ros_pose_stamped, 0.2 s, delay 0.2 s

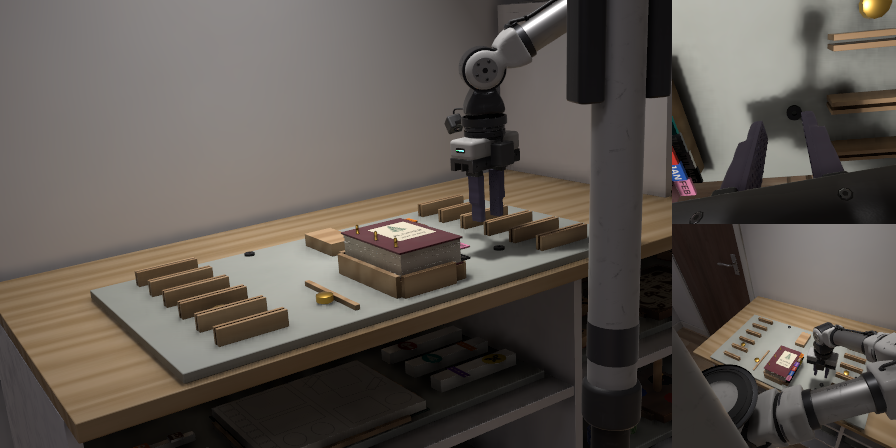R 622 98 79, 0 0 -100, 48 -88 0, 32. Base. Camera -604 544 418, 95 -16 -26, -18 -98 -8
pose: {position: {x: 0.6224, y: 0.0983, z: 0.0785}, orientation: {x: -0.969, y: -0.249, z: 0.002, w: 0.000}}
gripper: {position: 0.0322}
base: {forward: 0.0000, left: 0.0000, turn_left: 0.000}

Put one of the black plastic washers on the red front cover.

pose: {position: {x: 0.6195, y: 0.0936, z: 0.0745}, orientation: {x: -0.969, y: -0.248, z: 0.003, w: 0.000}}
base: {forward: -0.0001, left: 0.0001, turn_left: 0.000}
